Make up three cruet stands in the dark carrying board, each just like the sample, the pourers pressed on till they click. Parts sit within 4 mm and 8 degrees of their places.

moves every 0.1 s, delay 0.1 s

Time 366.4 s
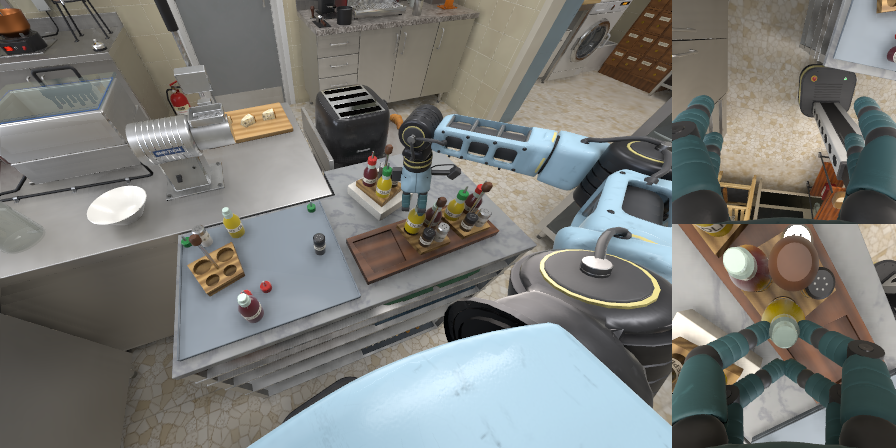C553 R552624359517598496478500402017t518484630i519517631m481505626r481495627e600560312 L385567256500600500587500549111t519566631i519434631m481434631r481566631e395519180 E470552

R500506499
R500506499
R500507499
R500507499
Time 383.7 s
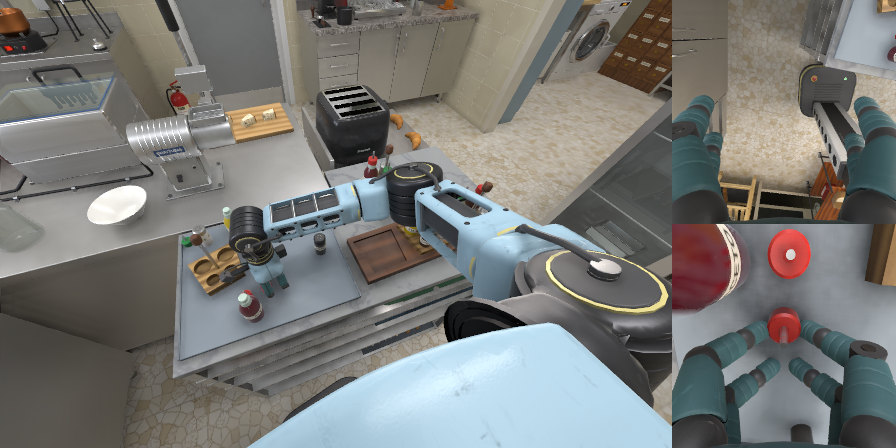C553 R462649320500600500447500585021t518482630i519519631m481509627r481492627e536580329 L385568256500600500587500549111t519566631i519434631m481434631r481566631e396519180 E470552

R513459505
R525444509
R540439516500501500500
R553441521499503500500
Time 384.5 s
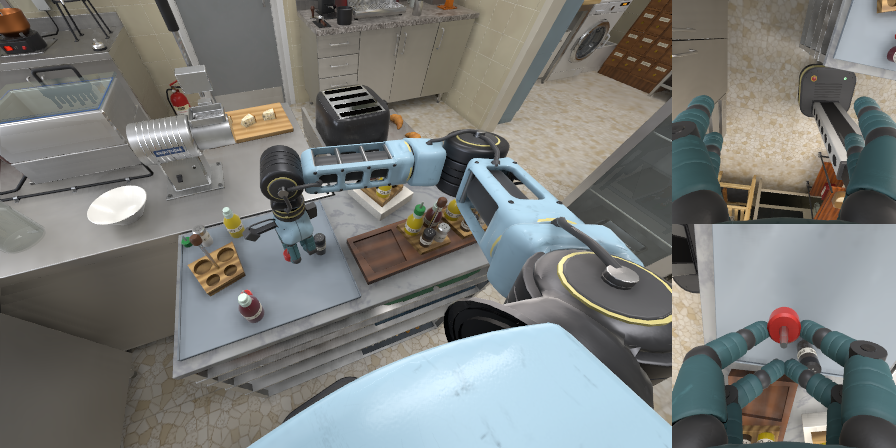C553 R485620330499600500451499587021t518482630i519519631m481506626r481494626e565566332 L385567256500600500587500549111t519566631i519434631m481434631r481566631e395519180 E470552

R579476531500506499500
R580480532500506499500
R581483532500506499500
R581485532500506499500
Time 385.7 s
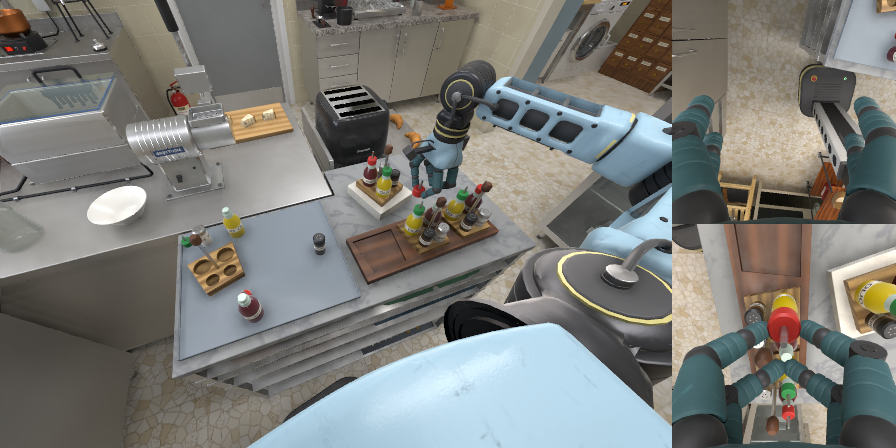C553 R558604359499600500467500594021t518482630i519519631m481506626r481494626e608553302 L384567256500600500587500549111t519566631i519434631m481434631r481566631e395519180 E470552

R544525516
R525539508
R510541503501501499500
R504533500
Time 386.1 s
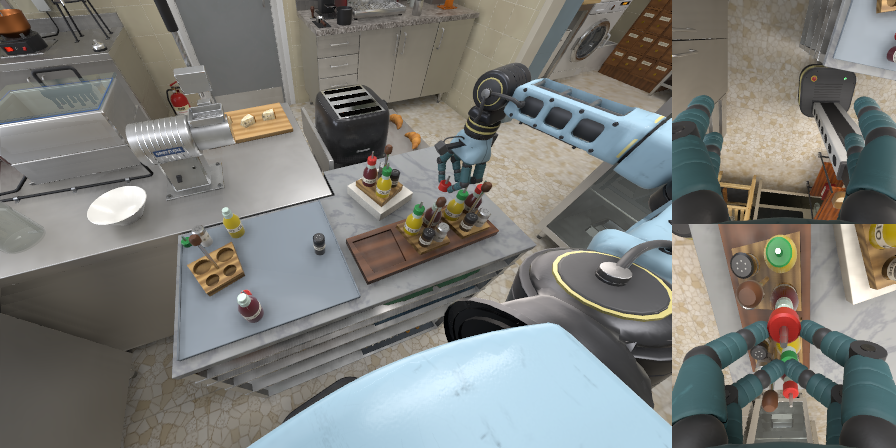C553 R575610366499600499470501595021t518482630i519519631m481506626r481494626e610552298 L384567256500600500587500549111t519566631i519434631m481434631r481566631e395519180 E470552

R501520499
hold
hold
hold
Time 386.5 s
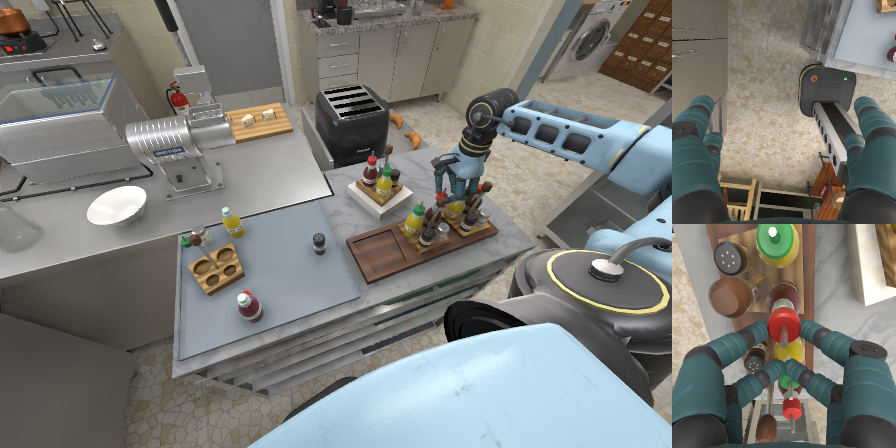C553 R576618366500600500471500596021t518482630i519519631m481506626r481494626e610552299 L384567256500600500587500549111t519566631i519434631m481434631r481566631e395519180 E470552

hold
hold
hold
R499499498
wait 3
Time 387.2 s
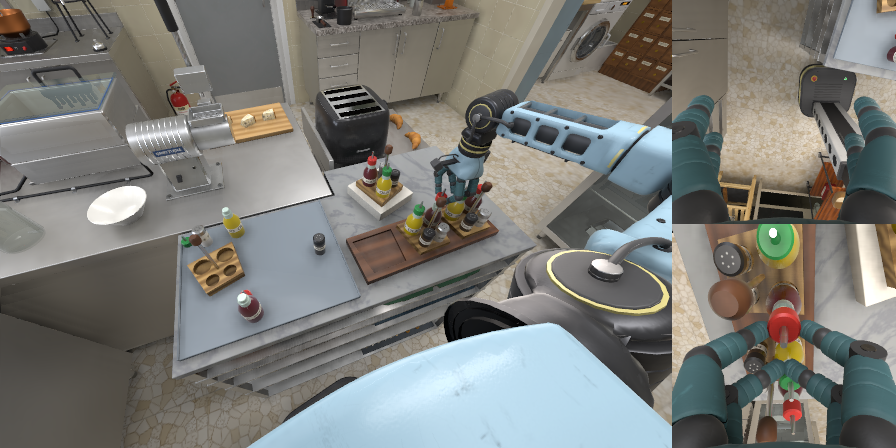C553 R575619366500600500471500596021t518482630i519519631m481506626r481494626e610552299 L384567256500600500587500549111t519566631i519434631m481434631r481566631e395519180 E470552

hold
R501501499
R501504499
R501506499
R501507499
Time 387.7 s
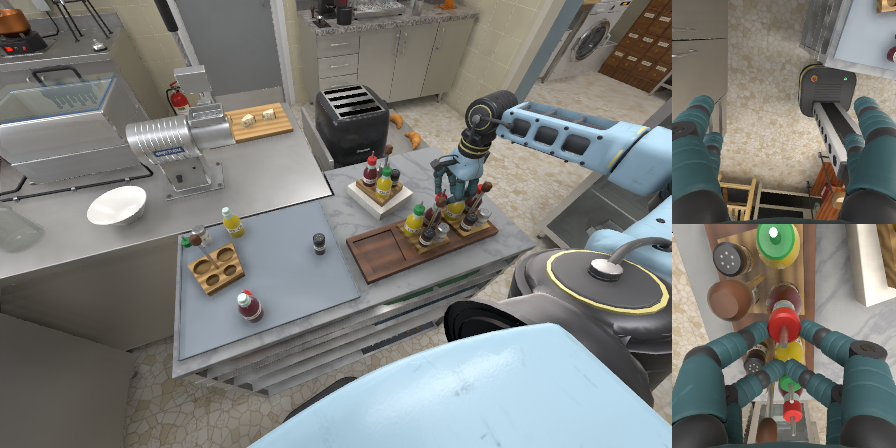C553 R576619366500600500471500596021t518482630i519519631m481506626r481494626e610552299 L384567256500600500587500549111t519566631i519434631m481434631r481566631e395519180 E470552

R501507499
R500506499
R500506499
R500505499
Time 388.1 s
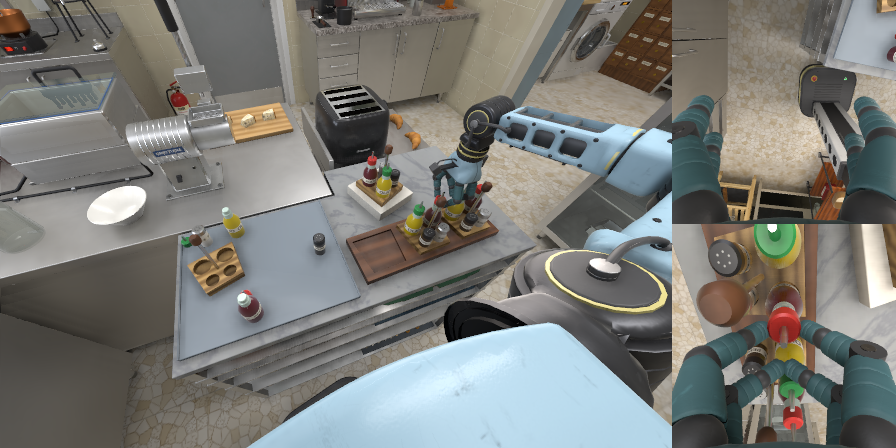C553 R576622366500600500471500596021t518482630i519519631m481506626r481494626e610552299 L384567256500600500587500549111t519566631i519434631m481434631r481566631e395519180 E470552

hold
hold
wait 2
R500500499t500516494i500473487m500489494r500511494
R500501499t500529484i500456469m500472479r500528479
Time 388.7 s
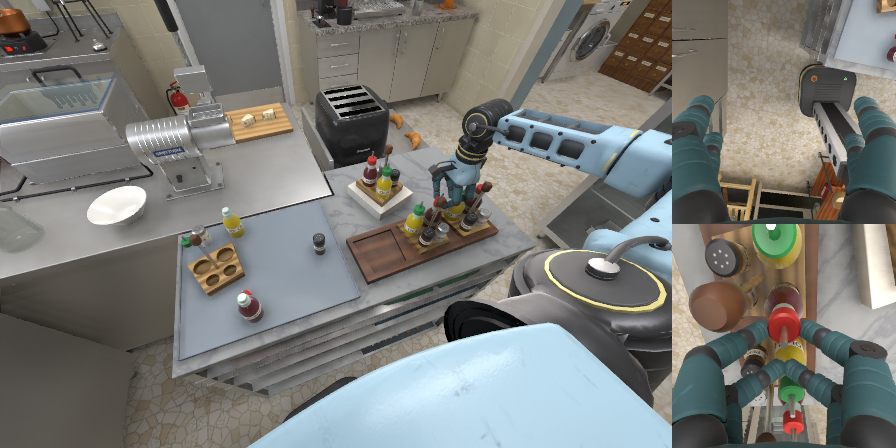C553 R576623366500600500471500596021t518482630i519519631m481506626r481494626e610552299 L384567256500600500587500549111t519566631i519434631m481434631r481566631e395519180 E470552

R500502499t500541471i500447446m500460458r500540458
R500503499t501539472i500448449m500462461r500538460
R500505499t501535479i500451458m500466470r500534469
R500508499t501529484i500455466m500471477r500529476
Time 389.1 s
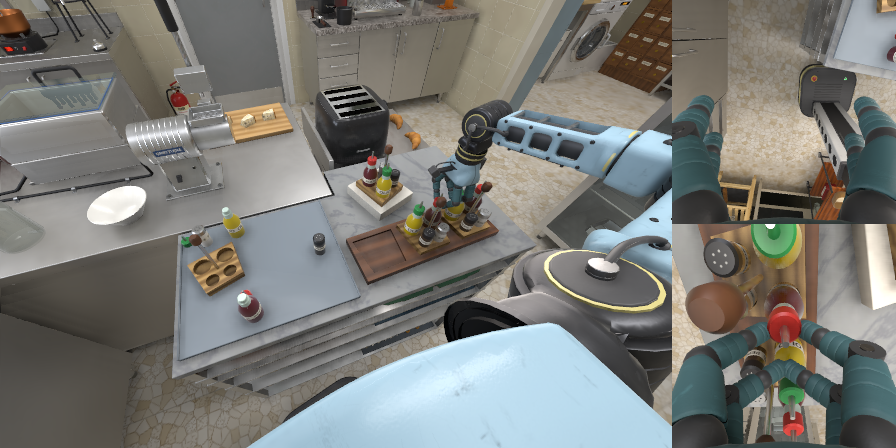C553 R576624366500600500471500596017t518484629i519517630m481505625r481496626e610552299 L384567256500600500587500549111t519566631i519434631m481434631r481566631e395519180 E470552

R500510499t500524489i500460474m500477484r500523484
R500513500i500461475m500477485
R500513501t499528486i500457469m500472479r500528479
R500509500t499531483i500454463m500468473r500532473
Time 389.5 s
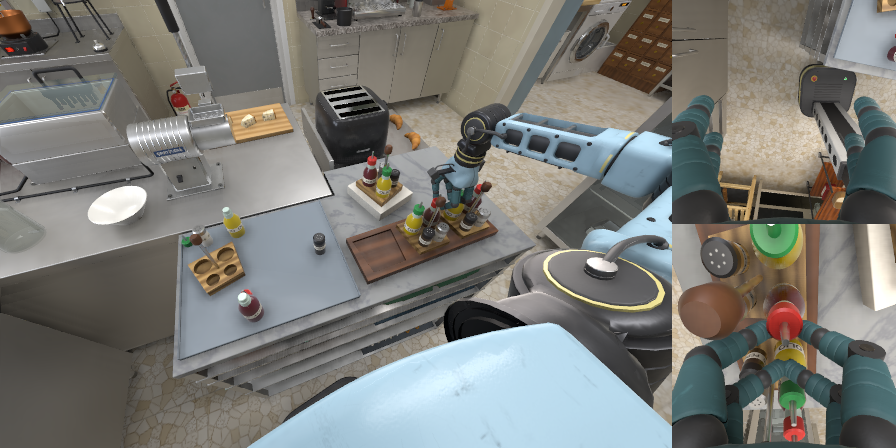C553 R576625367500600500471499596016t519484629i519516630m481505626r481495626e609553301 L384568256500600500587500549111t519566631i519434631m481434631r481566631e395519181 E470552

R500503499t500535477i500451457m500464466r500536466
R499494499t501529478i500462461m500460458r500540458
R500488497t501526483i500466469m500463466r500537466
Rt500521488i500473479m500468474r500532474
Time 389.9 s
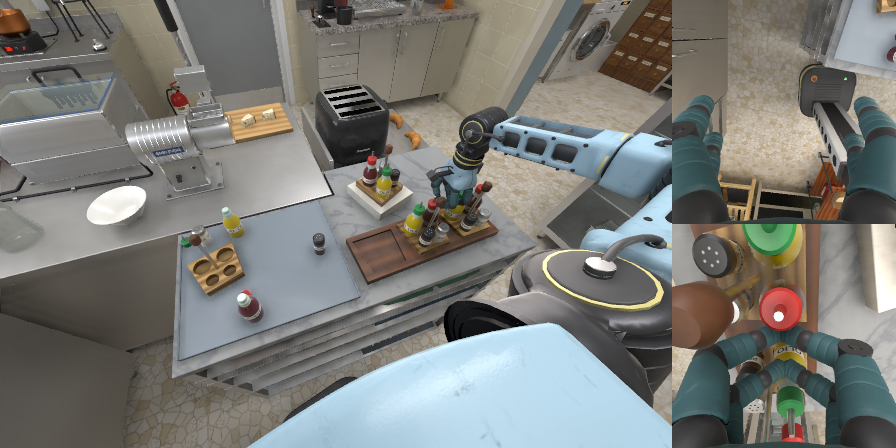C553 R576626366500600500471500596000t519494626i519500623m481505626r481496626e609553299 L384567256500600500587500549111t519566631i519434631m481434631r481566631e395519180 E470552

Rt500518491i500479486m500473481r500527481
Rt500496504i500510508m500505505r500495505
Rt500497504
Rt500499503i500506506m500503504r500497504
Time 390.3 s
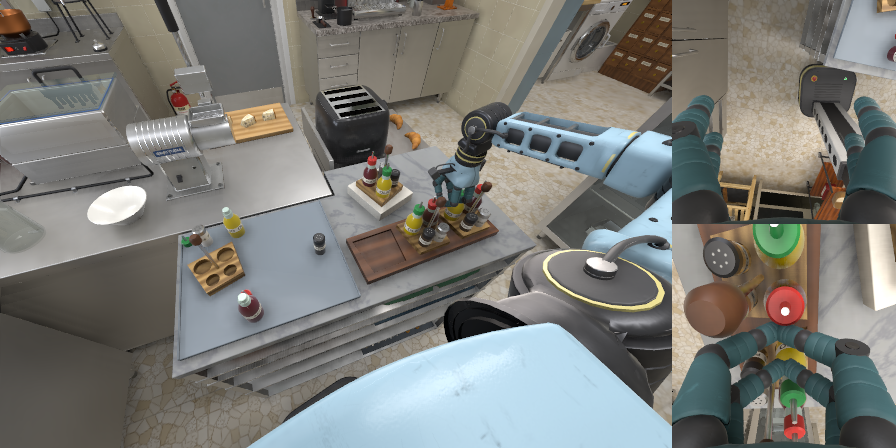C553 R576624366500600500471500596000t519492628i519501625m481505627r481495627e610552300 L384567256500600500587500549111t519566631i519434631m481434631r481566631e395519180 E470552

Rt500503501i500502503m500499502r500501502
Rt500505500i500498501m500497500r500504500
Rt500505500i500497500m500496500r500504500
Rt500501499i500498499m500498499r500502499
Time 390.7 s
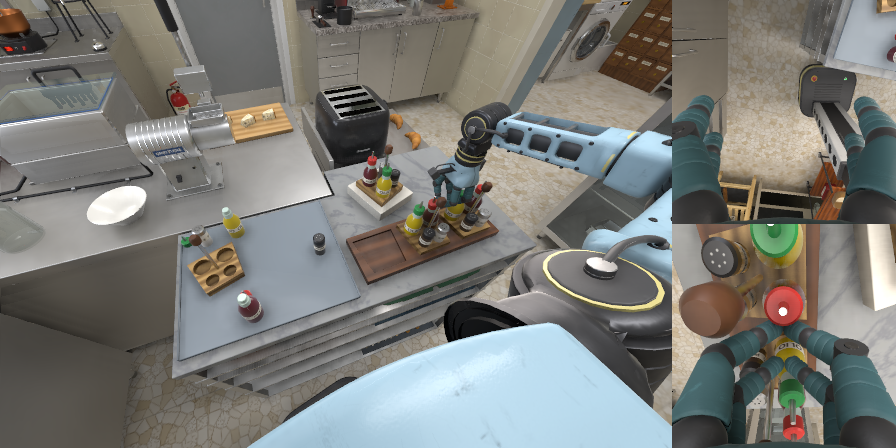C553 R576625366500600500471500596000t519492631i519507631m481508631r481493631e610552299 L384567256500600500587500549111t519566631i519434631m481434631r481566631e395519180 E470552

R500499499t500490500i500508500m500508500r500491500
R500498499t500476501i500523501m500523501r500476501
Rt500470500i500531500m500531500r500469500
R500497499
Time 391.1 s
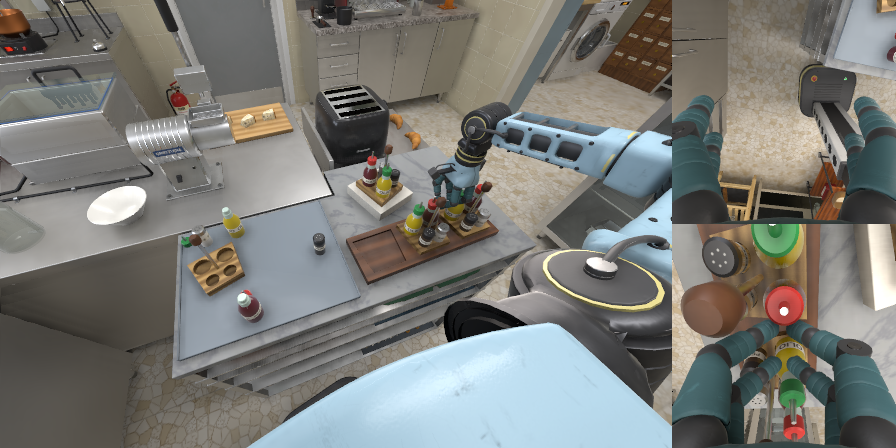C553 R576624366500600500471500596024t519479632i519519632m481519632r481481632e610552299 L384567256500600500587500549111t519566631i519434631m481434631r481566631e395519180 E470552

R500496499
R500494499
R500489499
R500480499
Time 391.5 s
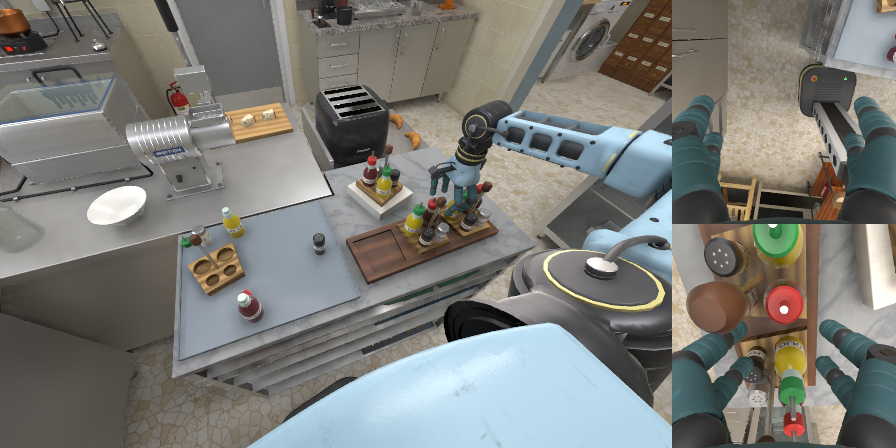C553 R576623366500600500471500596060t519462631i519538631m481538631r481462631e610552299 L384567256500600500587500549111t519566631i519434631m481434631r481566631e395519180 E470552

R500465499
R500454498
R500450498
R500454498
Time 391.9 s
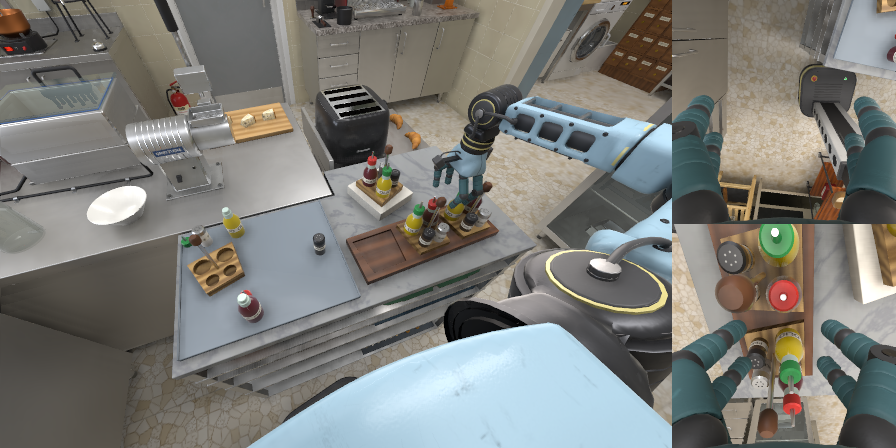C553 R576612366500600500471500596061t519461631i519539631m481539631r481461631e610551297 L384567256500600500587500549111t519566631i519434631m481434631r481566631e395519180 E470552

R500465499
R500476499
R500487499
R500494499
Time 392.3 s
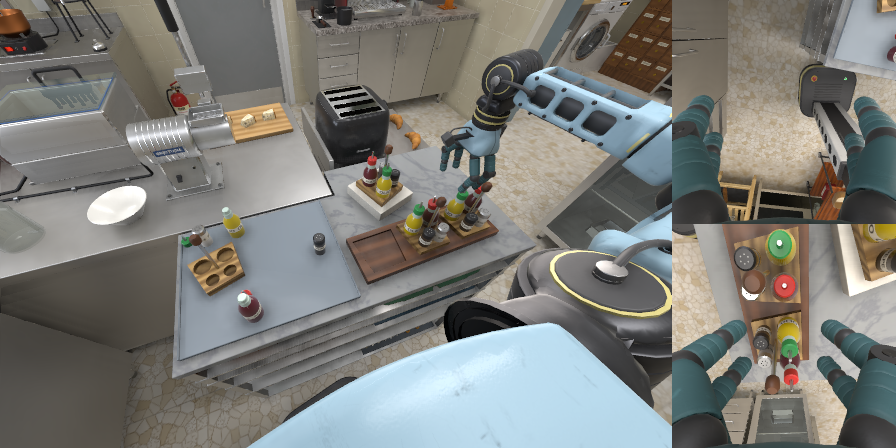C553 R576601366500600500471500596061t519461631i519539631m481539631r481461631e610550298 L384567256500600500587500549111t519566631i519434631m481434631r481566631e395519180 E470552

hold
hold
hold
B501504500
B502513500
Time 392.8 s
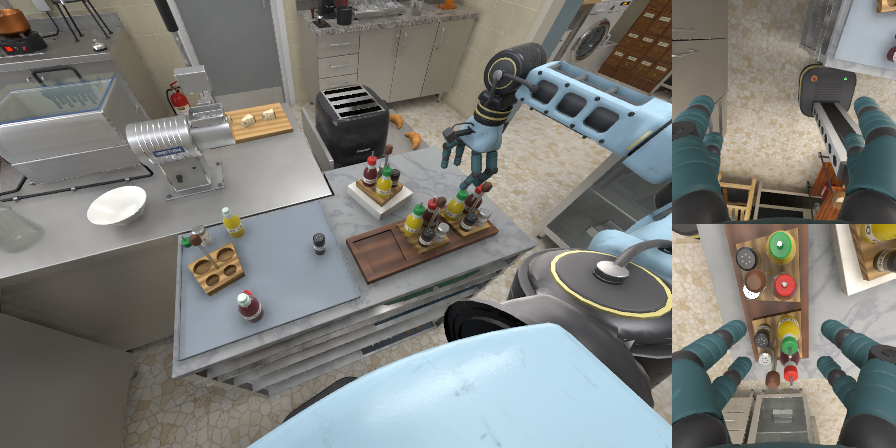C553 R576600366500600500471500596061t519461631i519539631m481539631r481461631e610550298 L384567256500600500587500549111t519566631i519434631m481434631r481566631e394519180 E470552

B505526500
B507538500
B509548500
B510556500
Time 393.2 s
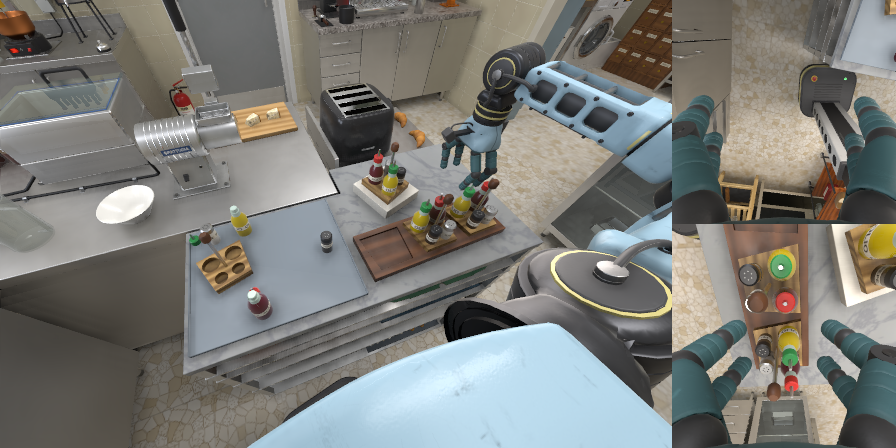C553 R574601366500600500471500596061t519461631i519539631m481539631r481461631e608550297 L383567255499600500587501549111t519566631i519434631m481434631r481566631e392519179 E470552

B512562499
B512564499
B512564500
B511562500
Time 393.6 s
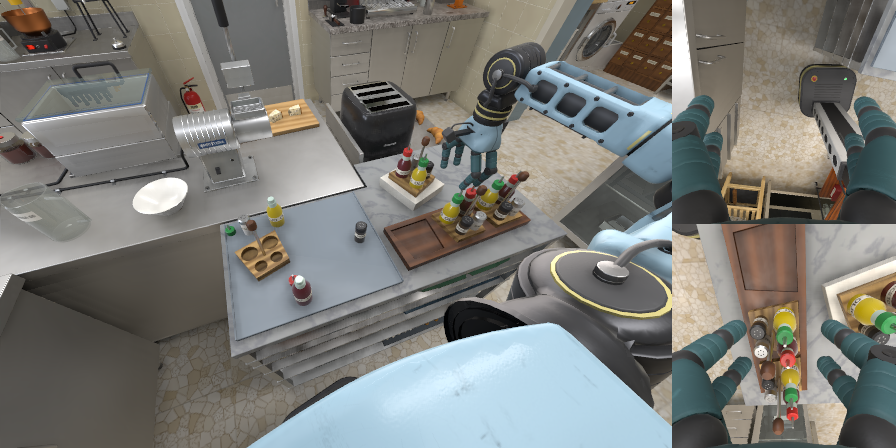C553 R576600366500600500471500596061t519461631i519539631m481539631r481461631e610551298 L384567256500600500587500549111t519566631i519434631m481434631r481566631e395519180 E470552

B511558500
B509551500
B508541500
B506530500
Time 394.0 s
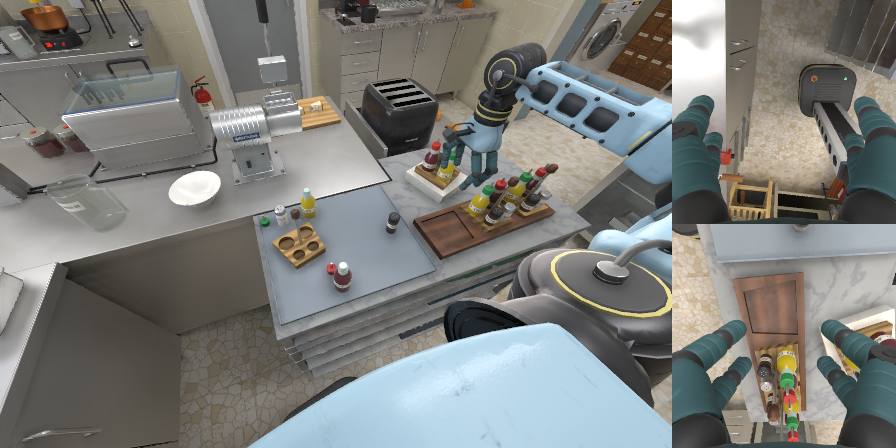C553 R576600366500600500471500596061t519461631i519539631m481539631r481461631e611550298 L385568256500600500587500549111t519566631i519434631m481434631r481566631e396519181 E470552

B503518500
hold
hold
hold
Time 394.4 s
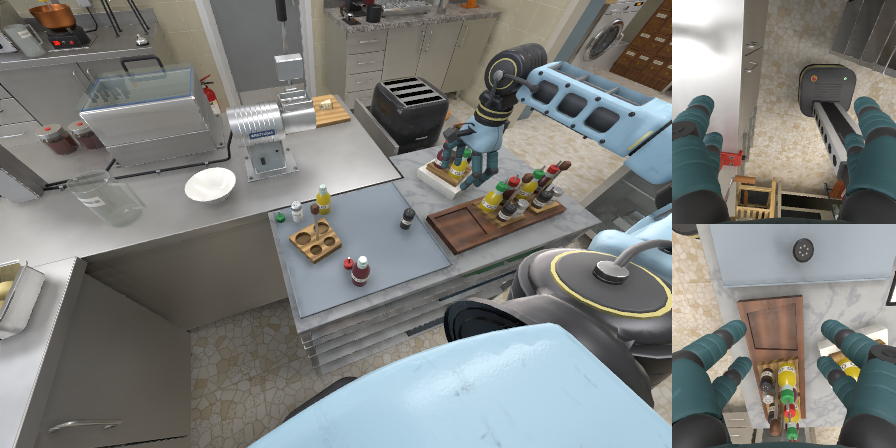C553 R577600366500600500471500596061t519461631i519539631m481539631r481461631e612550298 L385568256500600500587500549111t519566631i519434631m481434631r481566631e397519180 E470552

hold
hold
hold
hold
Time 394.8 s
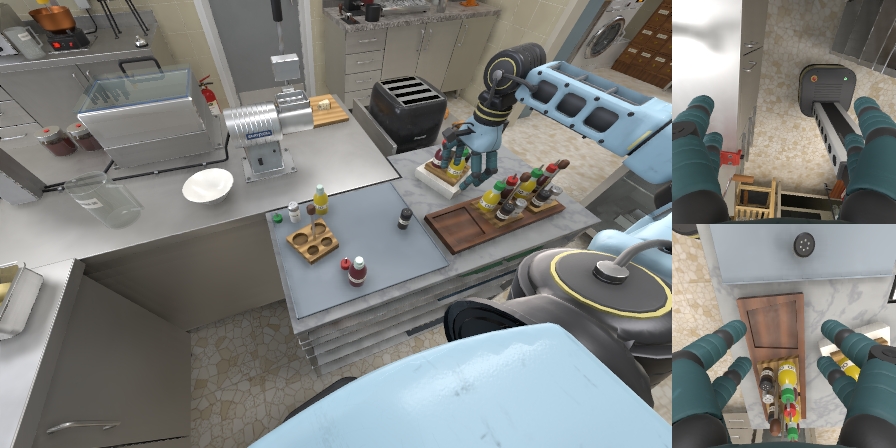C553 R576600366500600500471500596061t519461631i519539631m481539631r481461631e610550298 L384567256500600500587500549111t519566631i519434631m481434631r481566631e394519180 E470552

hold
hold
hold
hold
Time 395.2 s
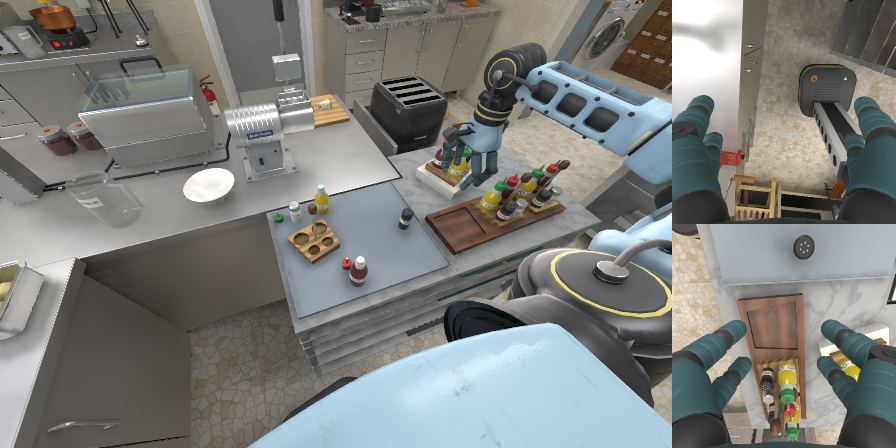C553 R576600366500600500471500596061t519461631i519539631m481539631r481461631e610550298 L384567256500600500587500549111t519566631i519434631m481434631r481566631e395519180 E470552

hold
R490499496500507500500
R479500494500514500500
R466500492500525500500
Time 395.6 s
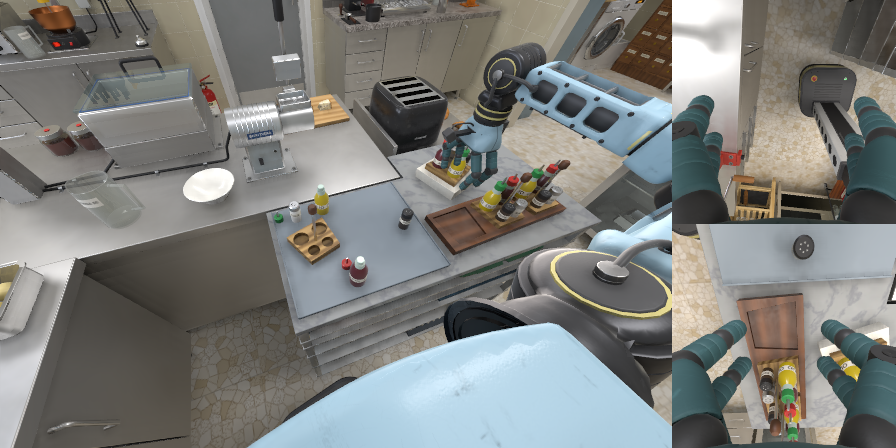C553 R575600366500600500472500596061t519461631i519539631m481539631r481461631e610550298 L384567256500600500587500549111t519566631i519434631m481434631r481566631e395519180 E470552

R458500491500534500500
R453500490500539500500
R452500489500541500500
R453500489500542500500
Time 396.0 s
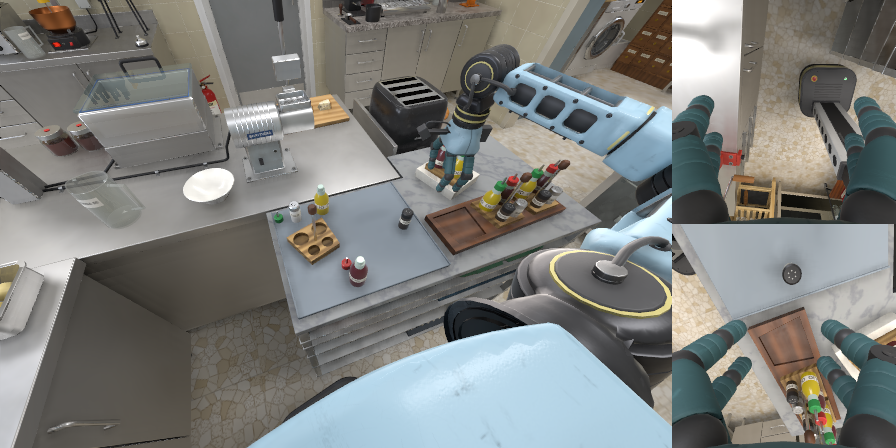C553 R561601363501600500510500599061t519461631i519539631m481539631r481461631e607553304 L384567256500600500587500549111t519566631i519434631m481434631r481566631e395519180 E470552

R453500489501543501500
R453500489501543501500
R453500489500542501500
R453500489500542500500
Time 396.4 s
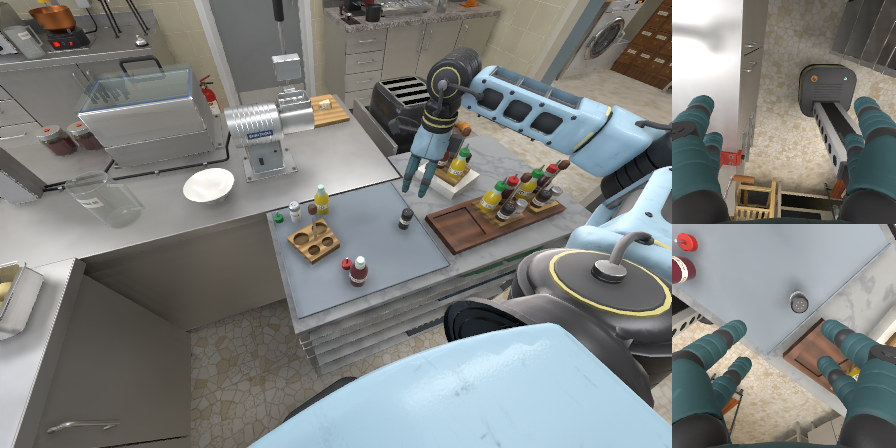C553 R547601360500600500550500587061t519461631i519539631m481539631r481461631e603555309 L384567256500600500587500549111t519566631i519434631m481434631r481566631e395519180 E470552

R453500489500542500500
R452501489500542500500
R452500489501542501500e471507524
R453500489501543501500
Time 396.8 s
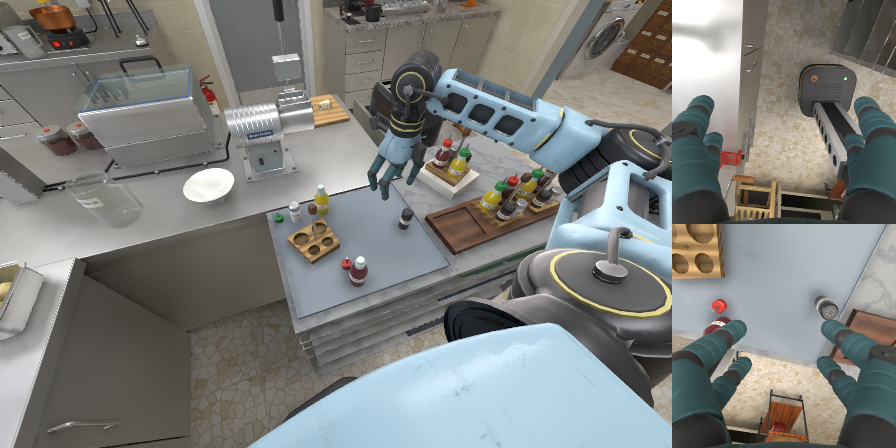C553 R532601357501600500584499555061t519461631i519539631m481539631r481461631e595559317 L385567256500600500587500549111t519566631i519434631m481434631r481566631e395519180 E470552

R453500489500543501500
R453500489500543501500
R453501489500542500500
R453501489500542500500
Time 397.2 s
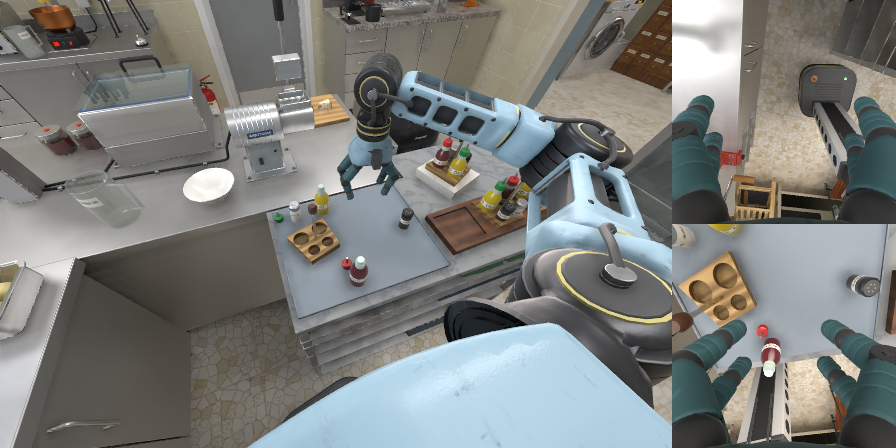C553 R514601354500600500600500504061t519461631i519539631m481539631r481461631e582561326 L385567256500600500587500549111t519566631i519434631m481434631r481566631e395519180 E470552

R453501489500542500500
R453500489501542501500
R453501489501542501500
R453505489501541501500
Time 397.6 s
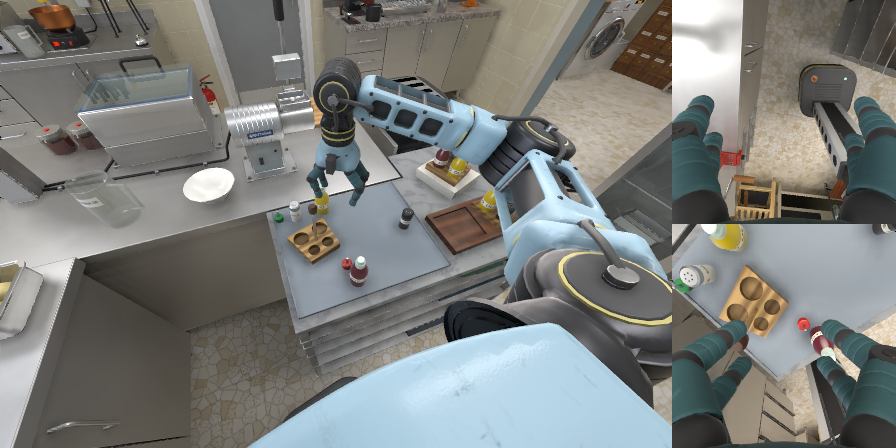C553 R501601351501600500593499463061t519461631i519539631m481539631r481461631e572563331 L385567256500600500587500549111t519566631i519434631m481434631r481566631e395519180 E470552

R455510489500538500500
R466516492500528500500
R480518495500517501500
R492514497500508501500
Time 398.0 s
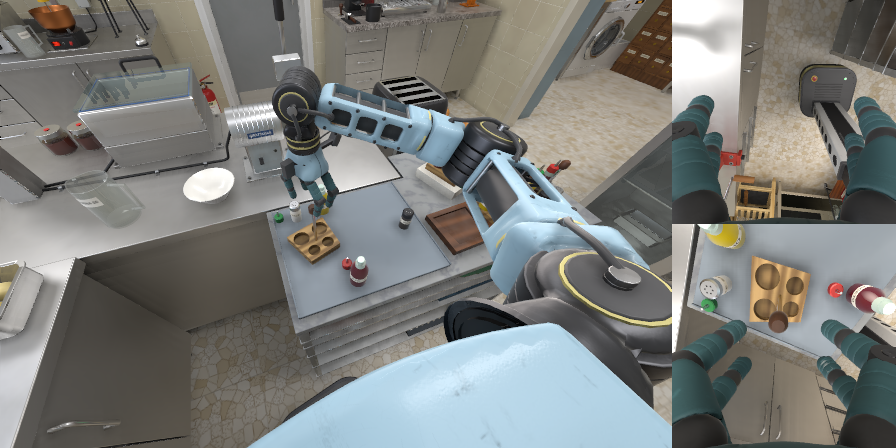C553 R486604348501600500569499428061t519461631i519539631m481539631r481461631e559565334 L385567256500600500587500549111t519566631i519434631m481434631r481566631e396519180 E470552

R499508498
hold
hold
hold
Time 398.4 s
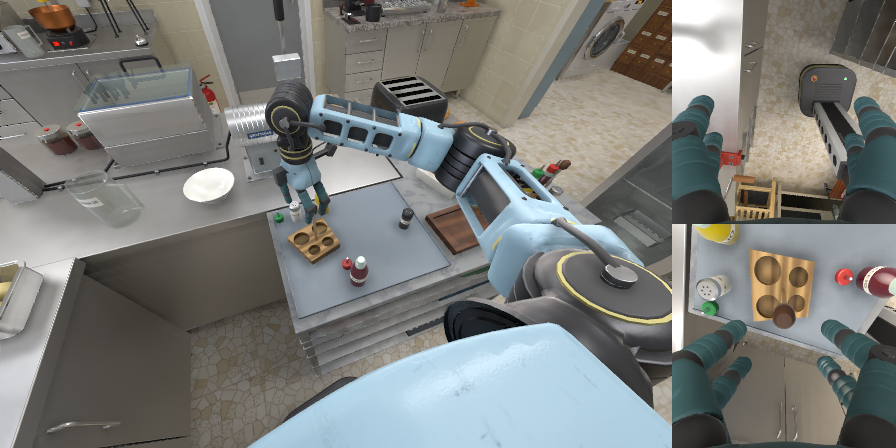C553 R483608348500600500564500423061t519461631i519539631m481539631r481461631e557567333 L385567256500600500587500549111t519566631i519434631m481434631r481566631e395519180 E470552

hold
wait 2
R502499500
hold
R502500500
